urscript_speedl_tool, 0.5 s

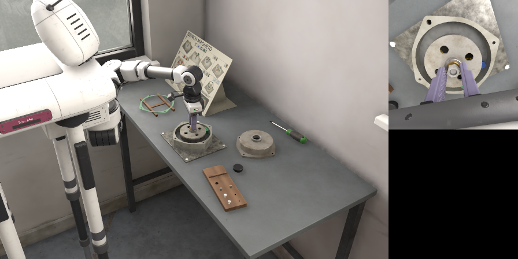R -11 978 1434, 0 100 0, -26 0 97, 25. Base. Camera 1065, 0 57 82, 100 0 0

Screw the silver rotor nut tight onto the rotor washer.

speedl(in_tool([0.000, -0.001, -0.001, -0.01, 0.01, -2.00]), a=5)
rq_move(198)
set_base([0.000, 0.000, 0.000])
